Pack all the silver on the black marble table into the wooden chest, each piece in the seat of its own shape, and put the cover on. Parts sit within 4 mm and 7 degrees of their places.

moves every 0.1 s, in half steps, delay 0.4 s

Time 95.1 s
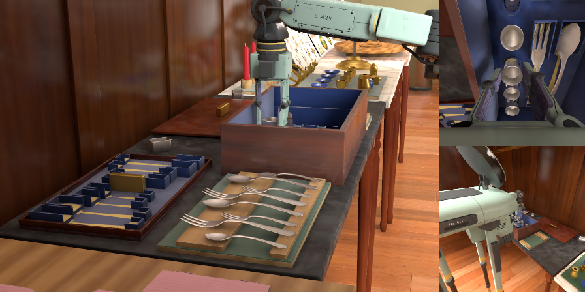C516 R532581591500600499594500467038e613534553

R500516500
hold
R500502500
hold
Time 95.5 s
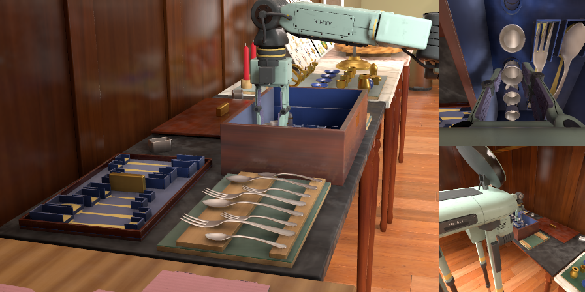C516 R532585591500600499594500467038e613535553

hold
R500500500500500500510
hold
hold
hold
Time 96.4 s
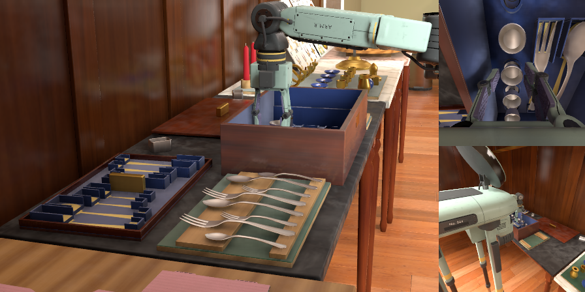C516 R532587591500600499594500467048e613536553

R499404511500498500500
R497392528
R492402559500496500500
R490424590500494500500
R489458613500494500500
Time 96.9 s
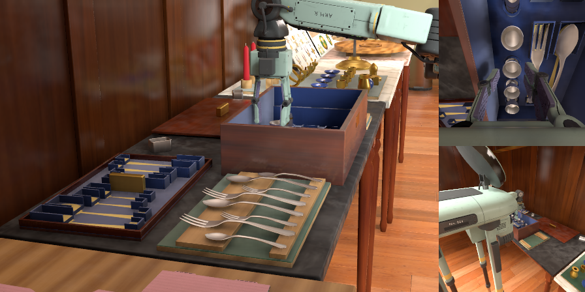C516 R532580591500600499594500467048e613533554

R487484627500492500500
R487500627502492499500
R487500625502492499500
R486500627502492499500
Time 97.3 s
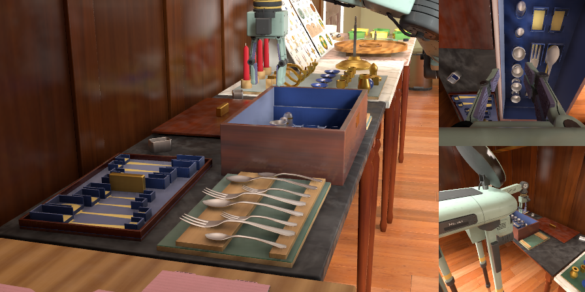C516 R530560603500600499595500470048e607522560

R487502627500492500500e429502566
R488502628500492500500e427508573
R486502629501492502500
R486500627501494502500
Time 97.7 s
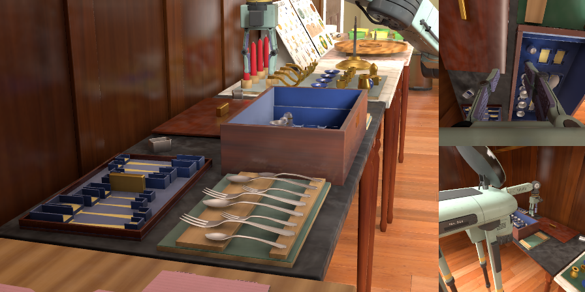C516 R527557634500600500597500476048e593517572

R487500625503494501500
R488500628503492501500
R486500629501492502500
R487500627501492502500
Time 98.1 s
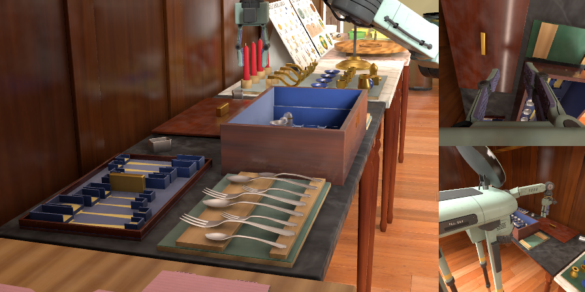C516 R525558661500600499598500482048e578516589

R487502625501492502500
R485502625501492502500
R486506627503492501500
R486520623503494501500
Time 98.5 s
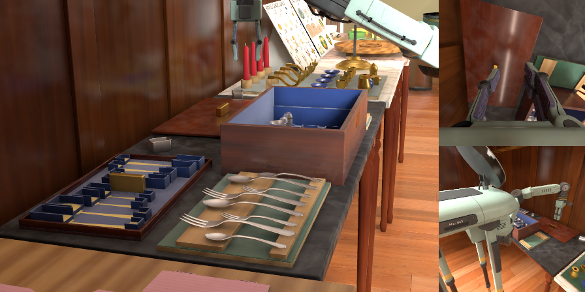C516 R522558686500600499599499487048e568515611

R486538614501494502500
R487566599501494502500
R491590579501496504500
R492600547501496504500
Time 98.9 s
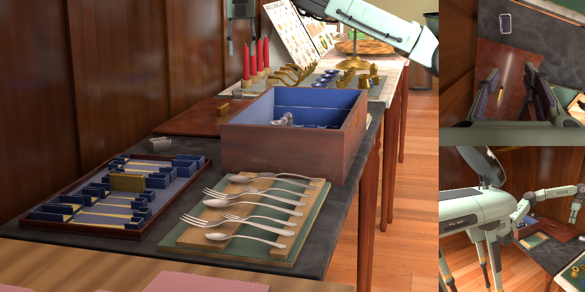C516 R520559717501600500600499494048e563517638

R493590523
R496560506
R498532501
R497510499
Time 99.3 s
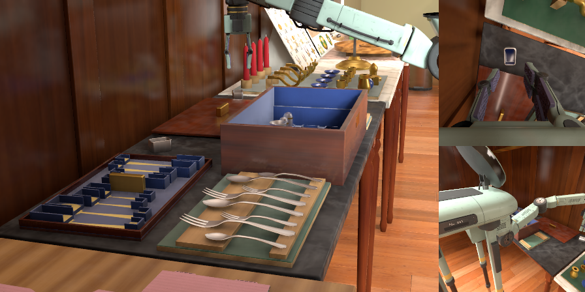C516 R518574737500600499600500498048e563526660

R497504499
R499504498
hold
R500500500
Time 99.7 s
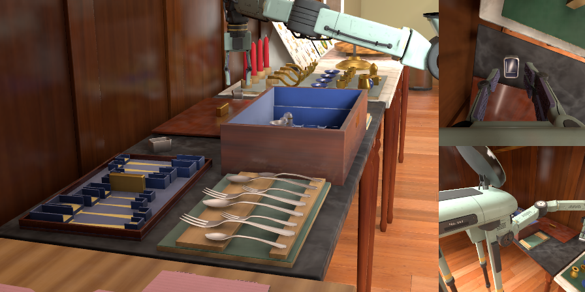C516 R517585739500600499600500499049e561532660

hold
R500502500
R500520500500502500500
R500538500500504500500
R500540500
R500528500
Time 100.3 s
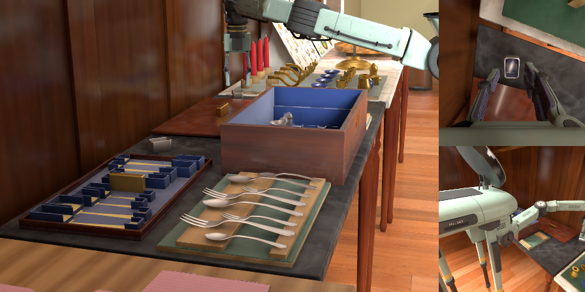C516 R517586738500600500600500499048e561532660

R499514498
hold
R500500500
R500500500500500500481
